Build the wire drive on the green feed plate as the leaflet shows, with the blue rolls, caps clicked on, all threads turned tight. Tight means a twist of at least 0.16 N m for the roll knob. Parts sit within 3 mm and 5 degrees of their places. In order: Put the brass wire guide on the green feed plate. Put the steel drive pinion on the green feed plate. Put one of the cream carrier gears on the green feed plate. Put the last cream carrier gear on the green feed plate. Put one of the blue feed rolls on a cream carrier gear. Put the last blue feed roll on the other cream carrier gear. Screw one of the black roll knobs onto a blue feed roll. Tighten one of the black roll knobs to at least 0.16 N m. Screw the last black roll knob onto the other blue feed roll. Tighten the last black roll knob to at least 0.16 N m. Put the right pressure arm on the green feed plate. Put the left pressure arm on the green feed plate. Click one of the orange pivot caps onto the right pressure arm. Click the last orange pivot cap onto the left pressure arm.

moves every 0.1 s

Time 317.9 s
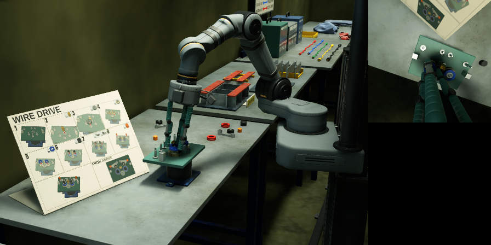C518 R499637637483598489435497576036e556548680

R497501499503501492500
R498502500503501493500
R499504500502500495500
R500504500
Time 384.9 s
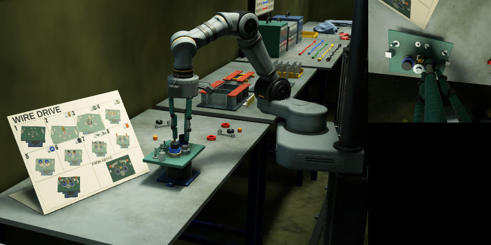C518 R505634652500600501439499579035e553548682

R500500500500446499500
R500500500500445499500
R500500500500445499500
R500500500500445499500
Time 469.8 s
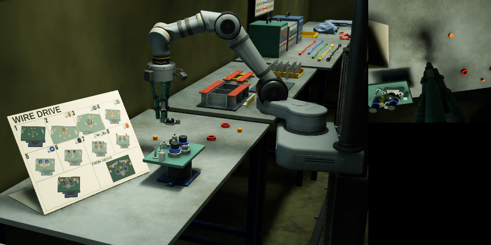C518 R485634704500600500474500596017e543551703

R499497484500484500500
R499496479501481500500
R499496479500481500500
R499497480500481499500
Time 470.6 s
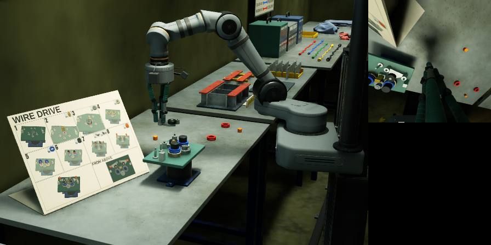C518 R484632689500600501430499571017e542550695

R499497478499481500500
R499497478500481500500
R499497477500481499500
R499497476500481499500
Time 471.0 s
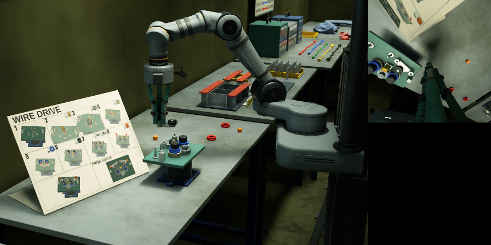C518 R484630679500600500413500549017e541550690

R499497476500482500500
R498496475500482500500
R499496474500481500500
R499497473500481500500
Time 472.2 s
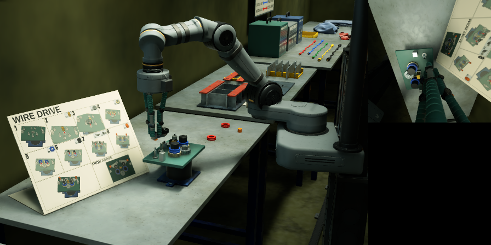C518 R482627636500600500404500471017e533556665

R499509483500499500500
R500508493
R500505498
R500503500
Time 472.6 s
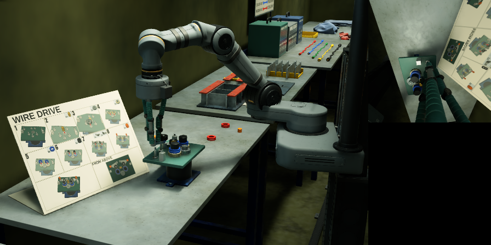C518 R481631631500600500405500470017e532557661

hold
hold
hold
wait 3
R502500500501499500500
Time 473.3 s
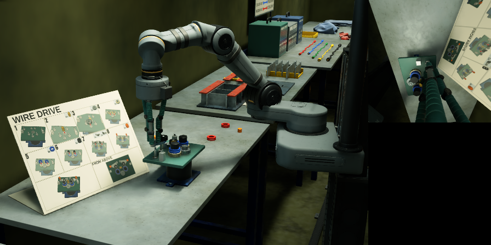C518 R481631631500600500405500470017e532558662

R504501500502497499500
R505501500503496499500
R503502500502497499500
R502502500
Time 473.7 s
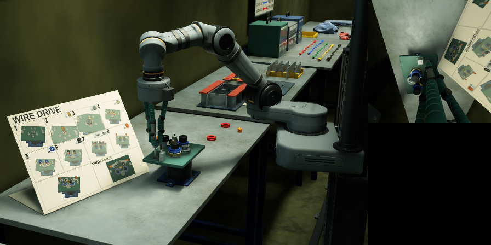C518 R483632631501600503406502465017e532557660

hold
R500501500
R500502500
R500502500
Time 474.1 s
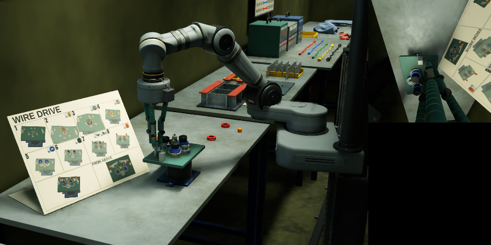C518 R483633631501600503406502465017e532558660

hold
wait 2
R500500500501499500500
hold
R501500500
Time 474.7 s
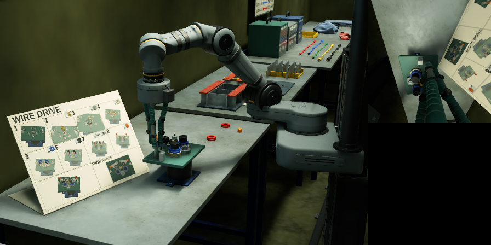C518 R483633631501600504407502465017e532558660

R500500501
R499500501500501500500
R499500500500502500500
R500500499500503500500
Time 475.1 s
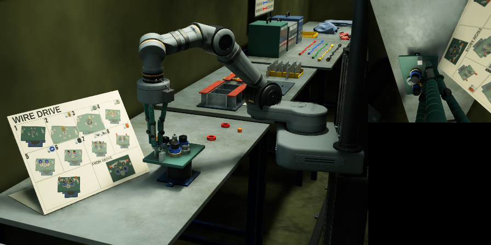C518 R483633631501600504406502466017e532558660

R500500499500503500500
R501500499
R501500500500499500500
R501499501500496500500
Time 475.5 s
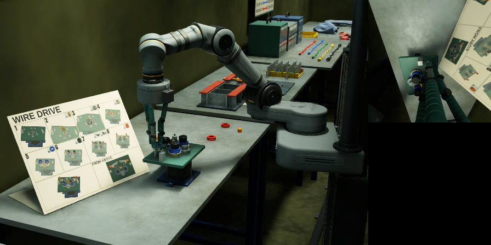C518 R483633631501600504405502468017e532558660

R501500501500495500500
R500500501500496500500
R499500500
R499500500
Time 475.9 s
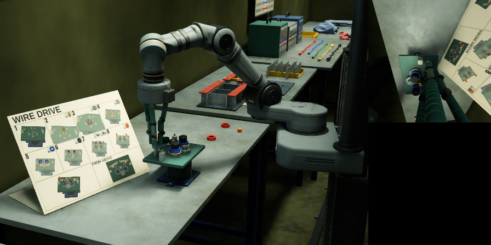C518 R483633631501600504407502463017e532558660

R500501500500501500500
R501502500499503500500
R501503500498503500500
R500503501498501500500
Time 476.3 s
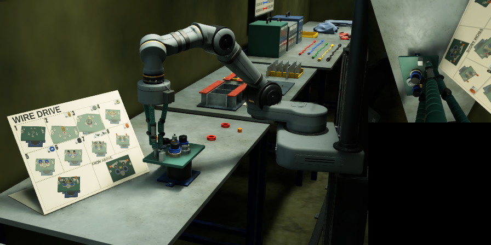C518 R483634631501600503406502465017e532558661

R500503501498500501500
R500503500498500501500
R500503500
R500504500
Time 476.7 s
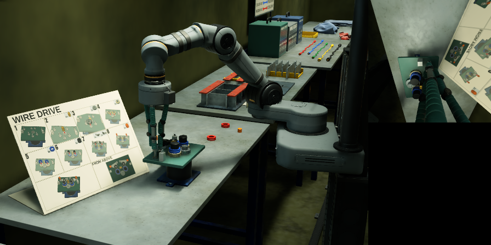C518 R483635631499600500406499465017e533557663

R500504500
R500502501
R500502501
R500503500
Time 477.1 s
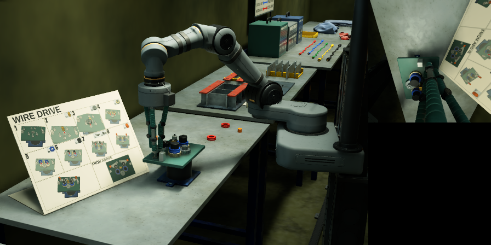C518 R483637631500600500406500465017e533558663

hold
hold
hold
R500501501
R500503501499500500500
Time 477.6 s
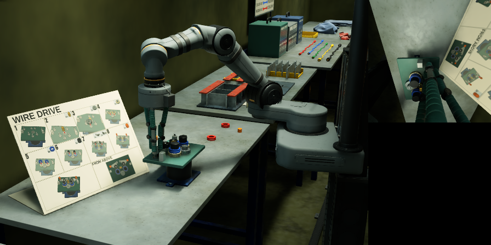C518 R483637631500600500406500465017e533558663

R500505501
R500505500
R500505500
R500505500
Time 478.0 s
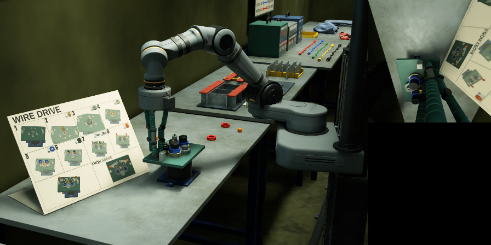C518 R483640631500600499406499465017e533558664

R500506500
R500506500
R500508500
R500511500
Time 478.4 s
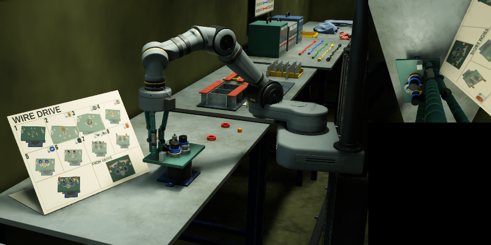C518 R483640631499600498406499465017e533559664

R500513500
R500515500
R499499500
R499499500500500500500
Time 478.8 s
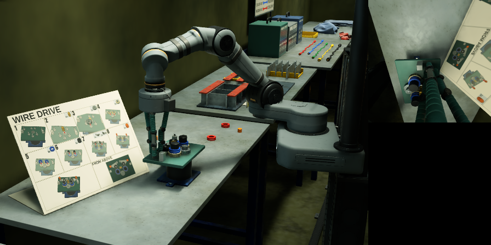C518 R483641631499600499406499465017e532559663

R499499500
hold
hold
hold
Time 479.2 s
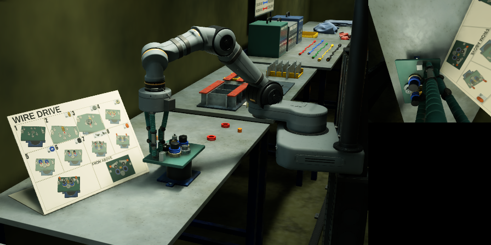C518 R483641631499600498406499465017e533559664

R500500500500500500510
R500500500500500500508
hold
hold
